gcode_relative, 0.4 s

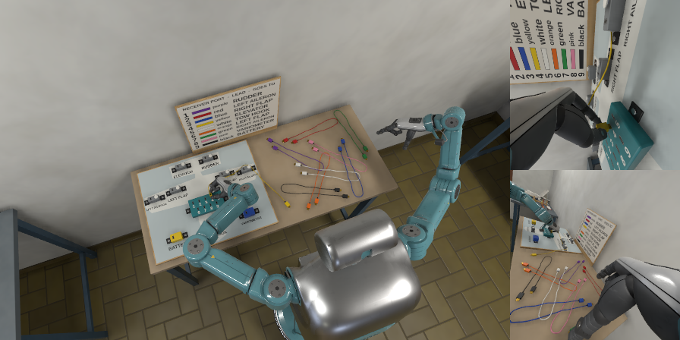R 471 -390 251, -4 30 -95, 75 63 17, 72, tips 15 -12 123, 16 105 124, 6 44 74. L 568 349 62, 1 72 -70, -100 -3 -5, 4, tips 16 -33 124, 16 -60 126, 7 -45 64. Base. Camera 23 318 1356, 41 -13 -90, -33 -94 -2

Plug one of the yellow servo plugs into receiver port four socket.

T2 G91 G1 X-0.4 Y-0.2 Z-0.9 A-0.2 B3.2 C-0.3 S0.0
T2 M100 (thumb) 0.5 -5.0 -2.0
T2 M100 (index) 1.1 5.2 -1.8
T2 M100 (middle) 0.0 -0.5 -1.1
